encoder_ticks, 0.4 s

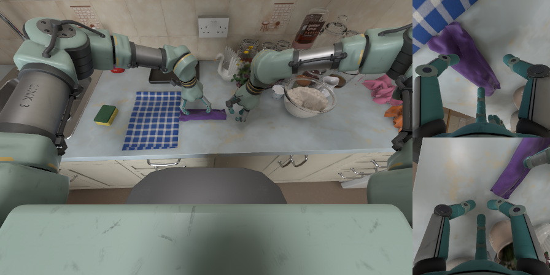R joints 99 35 -117 107 107 -65 87, 494 -131 986, 8 18 -98, 100 2 9, 26, tips 0 -21 146, 18 11 146, -18 10 147. L joints 94 16 -117 84 -103 64 49, 561 38 956, 10 -15 -98, 99 1 10, 90, tips 0 53 147, 46 -26 147, -46 -27 147. Torso joints 467. Base. Head 0 60. Camera 94 -1 1485, 50 0 -87, 0 -100 0
3179,2442,711,3267,3266,1309,3040,26,0,-21,146,18,11,146,-18,10,147,3119,2233,721,3005,881,2775,2607,90,0,53,147,46,-26,147,-46,-27,147,467,0,0,2048,2047,2730

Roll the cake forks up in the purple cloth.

3179,2442,711,3267,3265,1309,3040,26,0,-21,146,19,11,146,-18,10,147,3107,2228,720,2987,881,2769,2597,90,0,53,147,46,-27,147,-46,-27,147,467,0,0,2048,2047,2730
